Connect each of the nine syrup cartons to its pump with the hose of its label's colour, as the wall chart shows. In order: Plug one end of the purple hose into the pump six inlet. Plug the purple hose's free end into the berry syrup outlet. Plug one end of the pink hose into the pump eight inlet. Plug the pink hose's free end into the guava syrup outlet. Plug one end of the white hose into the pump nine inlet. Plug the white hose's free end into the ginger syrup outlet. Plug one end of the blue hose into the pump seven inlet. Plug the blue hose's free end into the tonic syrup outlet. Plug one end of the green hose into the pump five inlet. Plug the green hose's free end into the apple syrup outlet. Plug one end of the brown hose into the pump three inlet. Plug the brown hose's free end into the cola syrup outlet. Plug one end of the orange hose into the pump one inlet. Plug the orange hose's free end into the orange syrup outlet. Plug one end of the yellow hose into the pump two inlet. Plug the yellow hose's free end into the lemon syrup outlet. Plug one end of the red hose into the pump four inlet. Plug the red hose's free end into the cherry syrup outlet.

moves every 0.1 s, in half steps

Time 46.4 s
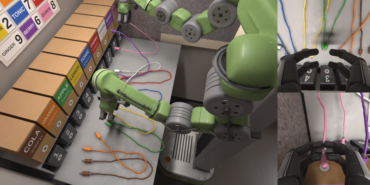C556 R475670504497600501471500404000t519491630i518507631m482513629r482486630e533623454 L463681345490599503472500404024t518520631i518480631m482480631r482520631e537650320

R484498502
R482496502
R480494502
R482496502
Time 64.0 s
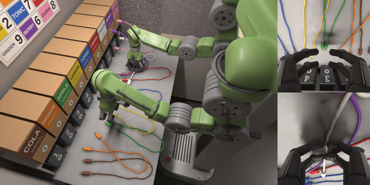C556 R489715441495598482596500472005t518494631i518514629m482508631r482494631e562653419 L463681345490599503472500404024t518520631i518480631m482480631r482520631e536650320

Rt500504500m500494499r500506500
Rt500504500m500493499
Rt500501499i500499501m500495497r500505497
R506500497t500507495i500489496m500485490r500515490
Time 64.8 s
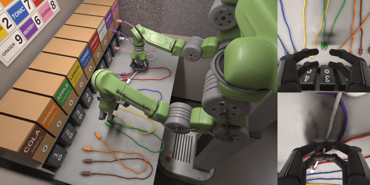C556 R495712439496598482598500479000t518501628i518510628m482505631r482496631e567652417 L463681345490599503472500404024t518520631i518480631m482480631r482520631e536650320

R550504484500484500500
R535508490500490500500
R517508494i500476483
hold
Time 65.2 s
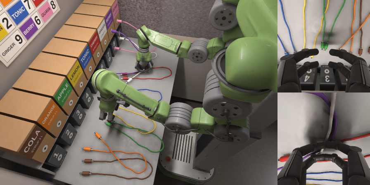C556 R503713437497598482599501488000t518501628i518511628m482505631r482496631e574652414 L463681345490599503472500404024t518520631i518480631m482480631r482520631e536650320

hold
R504500500
Rm500471475
Rt500508492i500482488m500478482r500522482
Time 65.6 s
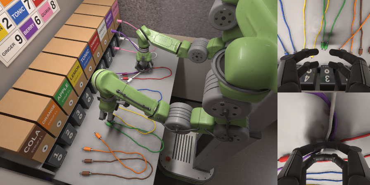C556 R503713437497598482599501488000t518501628i518510628m482505631r482496631e574652414 L463681345490599503472500404024t518520631i518480631m482480631r482520631e536650320

R502500498t500493499i500496497m500496494r500503494
R502498500t500482502i500508502m500512499r500487499
R502498500t500480503i500510503m500515500r500484500
Rt500481503
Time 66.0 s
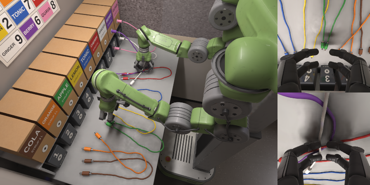C556 R503713437497598482599501488016t518484630i518516630m482515630r482485630e574652414 L463681345490599503472500404024t518520631i518480631m482480631r482520631e536650320

Rt501487502r500492501
Rt501491501
Ri500503501
Rt500498501
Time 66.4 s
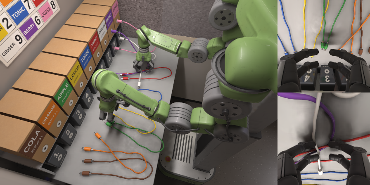C556 R503713437497598482599501488029t519474631i518519630m482520631r482480631e574652414 L463681345490599503472500404024t518520631i518480631m482480631r482520631e536650320

Rt500501501
Rt500503501i500503501
Rt500503500
Rt499503500
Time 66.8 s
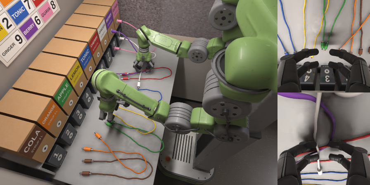C556 R503713437497598482599501488028t519477631i518520631m482520631r482480631e574652414 L463681345490599503472500404024t518520631i518480631m482480631r482520631e536650320

Rt499503500
hold
Rt500502500
Rt500502500
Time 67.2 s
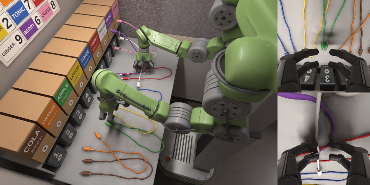C556 R503713437497598482599501488026t518479631i518521631m482520631r482480631e574652414 L463681345490599503472500404024t518520631i518480631m482480631r482520631e536650320

Ri500501500
hold
hold
hold
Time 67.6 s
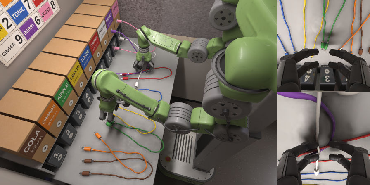C556 R503713437497598482599501488024t518481631i518521631m482520631r482480631e574652414 L463681345490599503472500404024t518520631i518480631m482480631r482520631e536650320

R502496498500500498500t501500500i500500501
R500474496499500492500
R493454489499502488500i500499500e469486510
R476456469507504493500t500499500e476498499
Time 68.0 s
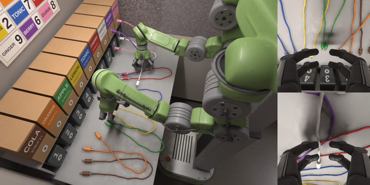C556 R502707435502598482599495486024t519481631i518521631m482520631r482480631e571650415 L463681345490599503472500404024t518520631i518480631m482480631r482520631e536650321

R464472450518504502500
R468486454520504512500
R482498468514504516500
R494504483505502511500
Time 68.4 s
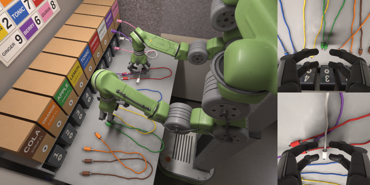C556 R495705427495600494599504484024t519480631i518520631m482520631r482480631e572653412 L463681344490599503472500404024t518520631i518480631m482480631r482520631e536650321

R499506492
R500502498500500502500
hold
hold
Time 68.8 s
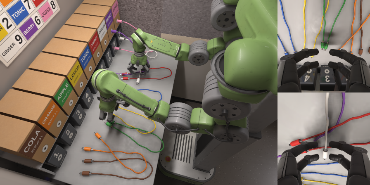C556 R495706427494600494598505484024t519480631i518520631m482520631r482480631e573654411 L463681345490599503472500404024t518520631i518480631m482480631r482520631e536651321

hold
R504514487500510496500
R505528479497518490500
R504536483497514492500
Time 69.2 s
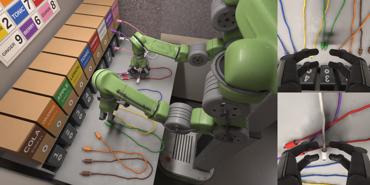C556 R495710424497600493597501476024t519480631i518520631m482520631r482480631e572655411 L463681345490599503472500404024t518520631i518480631m482480631r482520631e536651321

R501538492500508496500t500503500i500497500m500497500r500503500
R501526496t500505500i500495500m500495500r500505500
R502510500i500495500m500495500r500505500
Rt500504500i500495500m500495500r500505500
